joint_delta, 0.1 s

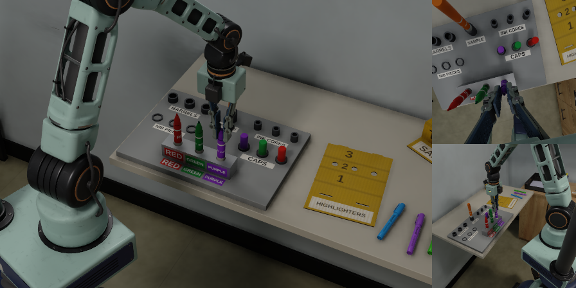R joints -14 20 -14 115 7 44 -22, 461 16 143, 2 0 -100, 32 -95 1, 14. Torso joints 362. Base. Camera -453 -878 1270, 52 52 -67, 71 -70 0

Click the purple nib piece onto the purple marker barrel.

R502512502503503493498492 T498 B500500500
